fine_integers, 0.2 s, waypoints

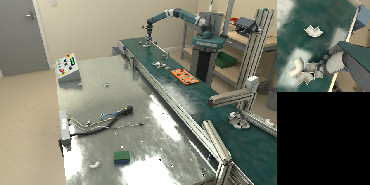R 57 -651 932, 51 31 -80, -68 -42 -60, 0, tips 21 33 125, 20 47 121, 5 40 64. Base. Camera 2286 436 1774, -74 -41 -53, -48 88 0
5657,-65100,93206,-22256,12418,-4172,0,2079,3331,12510,2003,4717,12125,535,4017,6406,0,0,0

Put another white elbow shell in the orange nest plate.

7731,-63248,97008,-22384,12168,-4103,55,2357,3627,12412,2102,4714,12124,537,4018,6396,0,-2,0
